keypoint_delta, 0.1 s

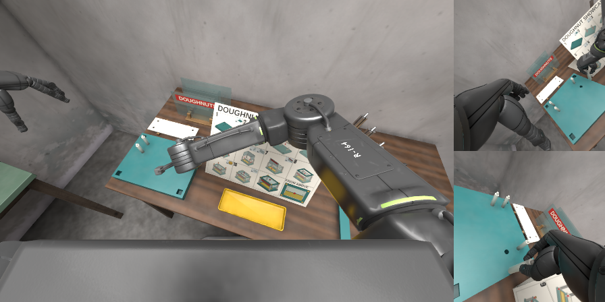R -144 538 295, 0 100 0, -31 0 95, 2, tips 13 27 104, 14 47 106, 5 38 55, -8 35 49, -18 34 44. L -408 277 272, 0 100 0, -43 0 -91, 81, tips 13 10 103, 18 -89 104, 3 -90 105, -11 -90 102, -24 -88 86. Base. Head 0 58. Camera 668, 0 85 52, 100 0 0

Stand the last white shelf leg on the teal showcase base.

R501500500497500504500500496t501508498i502491497m500500500r500499501l500500500 L500500500500500500500500500 B509542475
